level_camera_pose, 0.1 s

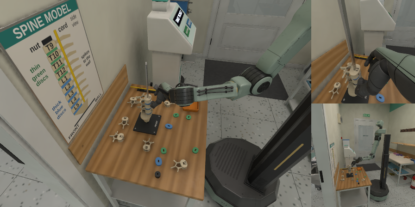R -16 613 645, -58 80 15, 24 -2 97, 29, tips 22 22 129, 22 90 131, 8 52 89, -13 48 79. Base. Camera 825, -1 71 71, 100 1 0
R496653411442580515524498597029t500500500i500500500m500500500r500500500 B500500500

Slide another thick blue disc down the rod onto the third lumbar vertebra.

R504658409444581515523498597026t500502500i500499500m500500501r500500501
